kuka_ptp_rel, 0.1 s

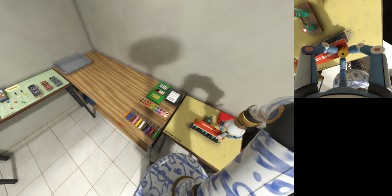R joints -12 20 -23 118 11 44 127, 449 -56 892, 0 -1 -100, -82 -57 0, 30, tips 0 -24 132, 20 12 132, -20 11 132. Torso joints 486. Base. Camera 1 196 1505, 51 38 -77, 59 -81 0

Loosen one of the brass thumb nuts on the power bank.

PTP_REL {A1 0.11, A2 -0.11, A3 0.08, A4 0.04, A5 -0.06, A6 0.05, A7 -0.35}
GRIP(29.3)
SET_index({index_x -1.2, index_y -0.2, index_z 0.0})
